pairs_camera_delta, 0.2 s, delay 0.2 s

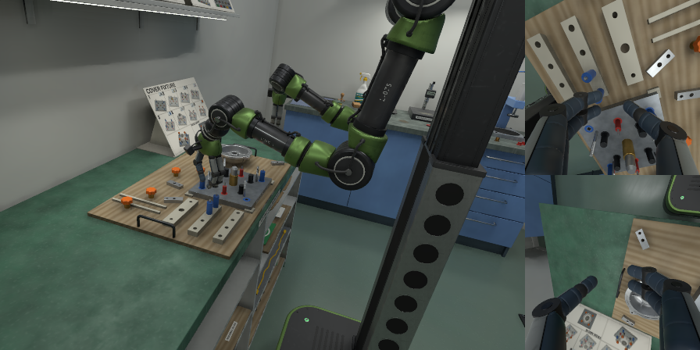R 56 -236 1386, -10 71 70, -9 69 -71, 42, tips 0 -30 145, 12 29 147, -12 29 147. L -165 15 1000, -10 91 41, -72 -35 60, 29, tips 0 24 145, 12 -22 146, -12 -23 146. Base. Camera 560, 12 -90 -41

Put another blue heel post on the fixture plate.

R: position x=-1 y=+0 z=+0 rotation rx=+0.0 ry=+0.0 rz=-0.1 grip=+1 thumb thumb_x=+0 thumb_y=+0 thumb_z=+0 index index_x=+0 index_y=+1 index_z=+0 middle middle_x=+0 middle_y=+1 middle_z=+0 | L: position x=+15 y=+34 z=-42 rotation rx=+1.1 ry=-5.0 rz=-1.3 grip=+1 thumb thumb_x=+0 thumb_y=+0 thumb_z=+0 index index_x=+0 index_y=+0 index_z=+0 middle middle_x=+0 middle_y=+0 middle_z=+0 | base forward=+0 left=+0 turn_left=+0.0
